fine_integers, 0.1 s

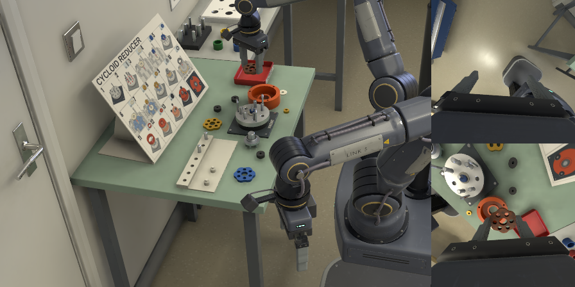R 504 -325 124, 0 1 -100, 86 -51 0, 56. L 202 460 200, 0 0 -100, 47 -88 0, 110. Base. Camera -10 1367 1186, 29 -74 -61, -95 -30 -9
50354,-32535,12350,-27234,-15517,-39,5554,20240,46045,20014,30424,7656,19,11000,0,0,0

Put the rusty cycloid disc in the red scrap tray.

51610,-37500,12368,-27280,-15524,-25,4577,20241,46025,20026,30426,7658,12,11000,5,-4,-4
